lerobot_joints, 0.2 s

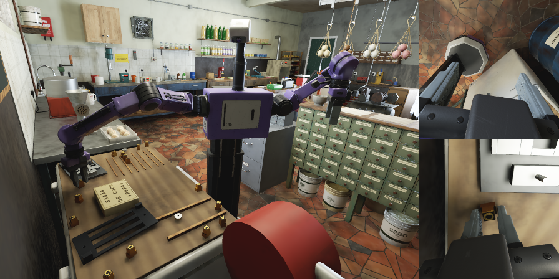R joints 115 36 -65 75 75 -71 56, 262 -737 42, -1 0 -100, -73 68 0, 28. L joints 170 56 36 112 -10 -118 138, 400 290 338, 1 0 -100, 87 -50 1, 94. Torso joints 755. Base. Camera 1165 -367 562, -92 19 -36, 19 98 3
{"right_j1.pos": 115.4, "right_j2.pos": 35.8, "right_j3.pos": -65.1, "right_j4.pos": 75.0, "right_j5.pos": 74.5, "right_j6.pos": -70.6, "right_j7.pos": 55.9, "right_grip.pos": 30, "left_j1.pos": 169.8, "left_j2.pos": 55.8, "left_j3.pos": 36.2, "left_j4.pos": 111.5, "left_j5.pos": -10.1, "left_j6.pos": -118.3, "left_j7.pos": 138.0, "left_grip.pos": 100, "t1.pos": 754.6, "forward.pos": 0.0, "left.pos": 0.0, "turn_left.pos": 0.0}

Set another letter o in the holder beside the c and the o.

{"right_j1.pos": 115.3, "right_j2.pos": 35.8, "right_j3.pos": -65.0, "right_j4.pos": 74.9, "right_j5.pos": 74.5, "right_j6.pos": -70.7, "right_j7.pos": 55.9, "right_grip.pos": 0, "left_j1.pos": 169.8, "left_j2.pos": 55.8, "left_j3.pos": 36.2, "left_j4.pos": 111.5, "left_j5.pos": -10.1, "left_j6.pos": -118.3, "left_j7.pos": 138.0, "left_grip.pos": 100, "t1.pos": 754.6, "forward.pos": 0.0, "left.pos": 0.0, "turn_left.pos": 0.0}
